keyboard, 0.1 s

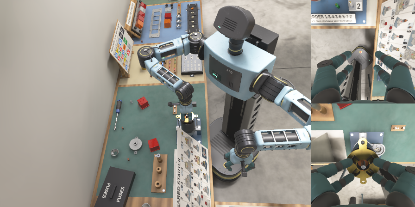R -8 1137 734, 0 100 1, 8 -1 100, 37, tips 19 -27 112, 19 27 113, -19 27 113, -19 -27 113. L 188 1044 406, -1 100 0, -100 -1 9, 50, tips 19 33 131, 19 -33 132, -19 -33 131, -19 34 131. Base. Camera 2124, -13 80 59, 99 16 0

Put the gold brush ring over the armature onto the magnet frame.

R> x15
